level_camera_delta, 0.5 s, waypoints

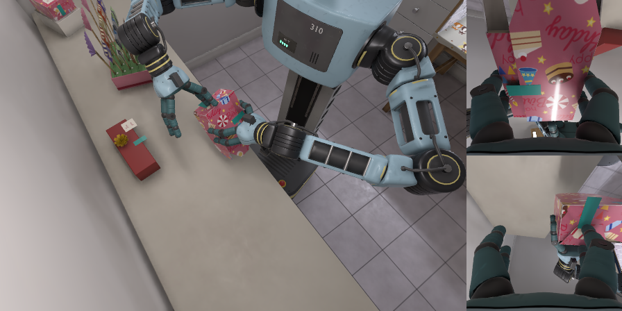R -118 559 384, 43 79 -43, 67 3 74, 112, tips 19 -66 131, 19 64 132, -19 66 131, -19 -66 131. L -25 628 409, -64 50 58, -67 0 -74, 111, tips 19 61 131, 19 -67 130, -19 -66 131, -19 61 131. Base. Camera 1680, -2 90 43, 100 2 0

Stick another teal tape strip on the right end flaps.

R493488504499501500500t500499500i500503499m500501501r500500500 L498499500499499500485t499476504i499535506m499538505r499468503 B500500500
